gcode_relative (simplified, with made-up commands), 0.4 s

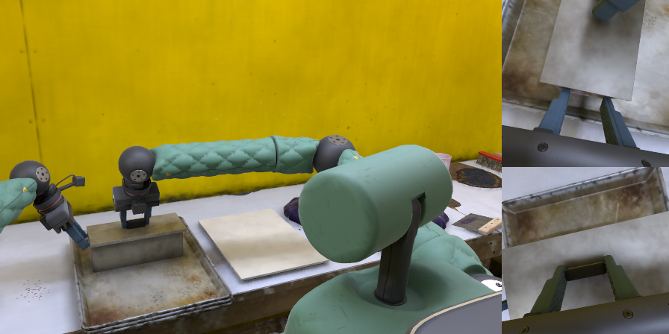R 796 220 129, 41 -1 -91, 0 -100 1, 50. L 794 357 101, 0 -49 -87, -100 0 0, 42. Base. Camera -340 405 682, 86 -39 -33, -41 -91 3

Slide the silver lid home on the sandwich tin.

T1 G91 G1 X0.1 Y2.6 Z-0.4 A0.2 B0.0 C0.0 S39.5
